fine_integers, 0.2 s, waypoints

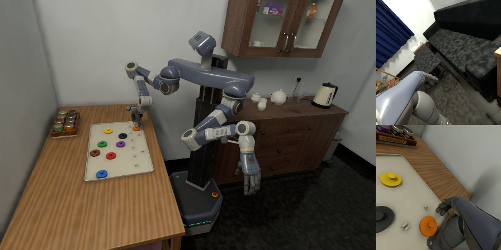R 200 -384 56, -1 0 -100, -41 -91 0, 60, tips 15 9 124, 23 84 125, 7 84 125, -10 40 66, -22 39 60. L 421 415 146, 0 -1 -100, -77 -64 0, 96, tips 15 12 123, 21 -106 124, 4 -106 125, -13 -107 122, -28 -104 102. Base. Camera 1164 498 817, -77 -39 -50, -50 86 9
19974,-38373,5584,30717,-6582,-120,6024,1483,868,12433,2337,8388,12523,676,8396,12536,-955,4029,6589,-2163,3927,5986,42112,41519,14555,28422,-13254,23,9600,1505,1199,12309,2110,-10567,12423,401,-10620,12530,-1255,-10690,12154,-2815,-10437,10222,0,0,0

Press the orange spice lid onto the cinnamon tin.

20054,-38430,5391,30723,-6576,-125,6053,1489,878,12435,2332,8383,12525,674,8415,12539,-956,4034,6577,-2150,3927,5991,42116,41515,14551,28415,-13253,28,9600,1504,1199,12309,2110,-10567,12423,401,-10620,12530,-1255,-10690,12154,-2815,-10437,10222,1,1,1
